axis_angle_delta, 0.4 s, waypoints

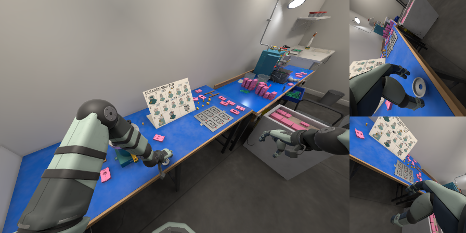R 443 -364 1077, 0 -1 -100, 98 17 0, 65, tips 13 1 105, 20 78 106, 6 78 106, -8 34 56. L 474 88 838, 14 15 -98, -76 65 0, 64, tips 12 -1 104, 20 -78 105, 5 -78 105, -8 -34 55. Base. Camera 137 5 1501, 74 6 -67, 8 -100 0

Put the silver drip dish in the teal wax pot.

right position: 0.0 0.0 0.0; rotation: -0.89 0.44 0.11 0.1; gripper: 6.5; thumb: 0.0 0.0 0.0; index: 0.0 0.0 0.0; middle: 0.0 0.0 0.0; ring: 0.0 0.0 -0.1
left position: -0.1 0.1 -2.4; gripper: 6.4; thumb: 0.0 0.0 0.0; index: 0.0 0.1 0.0; middle: 0.0 0.0 0.0; ring: 0.0 0.0 0.0
base: 0.0 0.0 0.0
